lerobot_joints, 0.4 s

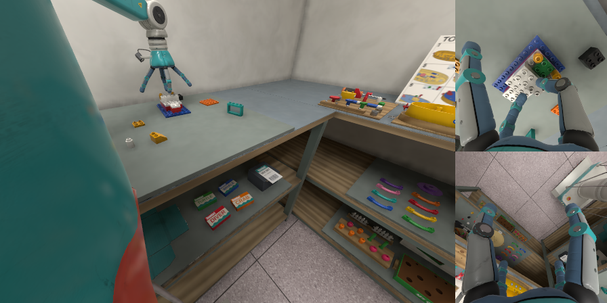R joints 74 74 -48 99 -82 106 134, 456 -360 251, 0 0 -100, 1 100 0, 126, tips 0 -73 123, 72 0 123, 0 72 123, -72 0 123. L joints 28 100 -48 72 -71 72 63, 338 705 89, 1 -1 -100, 12 99 -1, 25, tips 0 19 123, 90 0 113, 0 -19 123, -90 0 114. Torso joints 414. Base. Head 52 34. Camera 132 69 223, 51 65 -57, 78 -62 0
{"right_j1.pos": 74.1, "right_j2.pos": 74.2, "right_j3.pos": -48.4, "right_j4.pos": 99.3, "right_j5.pos": -82.0, "right_j6.pos": 106.4, "right_j7.pos": 133.7, "right_grip.pos": 100, "right_thumb_x.pos": 0.0, "right_thumb_y.pos": -72.6, "right_thumb_z.pos": 123.2, "right_index_x.pos": 72.4, "right_index_y.pos": 0.0, "right_index_z.pos": 123.3, "right_middle_x.pos": 0.0, "right_middle_y.pos": 72.5, "right_middle_z.pos": 123.2, "right_ring_x.pos": -72.5, "right_ring_y.pos": 0.0, "right_ring_z.pos": 123.2, "left_j1.pos": 28.1, "left_j2.pos": 100.3, "left_j3.pos": -48.1, "left_j4.pos": 71.8, "left_j5.pos": -71.0, "left_j6.pos": 72.2, "left_j7.pos": 63.5, "left_grip.pos": 20, "left_thumb_x.pos": 0.0, "left_thumb_y.pos": 19.5, "left_thumb_z.pos": 123.0, "left_index_x.pos": 90.0, "left_index_y.pos": 0.0, "left_index_z.pos": 113.4, "left_middle_x.pos": 0.0, "left_middle_y.pos": -18.8, "left_middle_z.pos": 122.7, "left_ring_x.pos": -89.9, "left_ring_y.pos": 0.0, "left_ring_z.pos": 113.5, "t1.pos": 413.6, "forward.pos": 0.0, "left.pos": 0.0, "turn_left.pos": 0.0, "pan.pos": 51.6, "tilt.pos": 34.5}

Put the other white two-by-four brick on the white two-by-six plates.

{"right_j1.pos": 74.1, "right_j2.pos": 74.2, "right_j3.pos": -48.5, "right_j4.pos": 99.3, "right_j5.pos": -82.0, "right_j6.pos": 106.4, "right_j7.pos": 133.7, "right_grip.pos": 100, "right_thumb_x.pos": 0.0, "right_thumb_y.pos": -72.5, "right_thumb_z.pos": 123.2, "right_index_x.pos": 72.3, "right_index_y.pos": 0.0, "right_index_z.pos": 123.3, "right_middle_x.pos": 0.0, "right_middle_y.pos": 72.3, "right_middle_z.pos": 123.3, "right_ring_x.pos": -72.3, "right_ring_y.pos": 0.0, "right_ring_z.pos": 123.3, "left_j1.pos": 28.6, "left_j2.pos": 106.6, "left_j3.pos": -46.1, "left_j4.pos": 84.7, "left_j5.pos": -70.5, "left_j6.pos": 72.8, "left_j7.pos": 65.1, "left_grip.pos": 60, "left_thumb_x.pos": 0.0, "left_thumb_y.pos": 44.3, "left_thumb_z.pos": 123.1, "left_index_x.pos": 96.0, "left_index_y.pos": 0.0, "left_index_z.pos": 108.6, "left_middle_x.pos": 0.0, "left_middle_y.pos": -44.2, "left_middle_z.pos": 123.0, "left_ring_x.pos": -96.1, "left_ring_y.pos": 0.0, "left_ring_z.pos": 108.3, "t1.pos": 413.7, "forward.pos": 0.0, "left.pos": 0.0, "turn_left.pos": 0.0, "pan.pos": 51.5, "tilt.pos": 34.5}
